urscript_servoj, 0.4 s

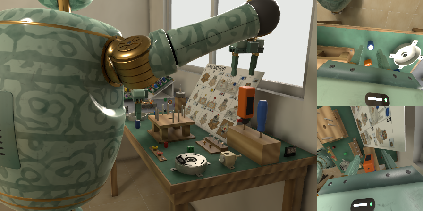R joints 135 53 -116 77 -103 108 -60, 575 -376 268, 8 10 -99, 73 -69 -1, 62. L joints 92 19 -88 89 114 -108 57, 521 56 61, 0 1 -100, 75 66 1, 41. Torso joints 239. Base. Camera -428 -607 389, 84 49 -24, 50 -86 -1
servoj([2.3532, 0.9174, -2.0168, 1.3498, -1.7939, 1.8864, -1.0426]) # right
rq_move(110) # right
servoj([1.6047, 0.3293, -1.5374, 1.5598, 1.9974, -1.8869, 0.9905]) # left
rq_move(161) # left
set_torso([0.239])
set_base([0.000, 0.000, 0.0000])

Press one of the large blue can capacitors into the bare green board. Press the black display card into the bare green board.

servoj([2.4256, 1.0160, -2.1442, 1.2184, -1.8886, 1.9948, -1.3697]) # right
servoj([1.6052, 0.3287, -1.5379, 1.5597, 1.9977, -1.8875, 0.9913]) # left
set_base([0.000, 0.000, 0.0001])
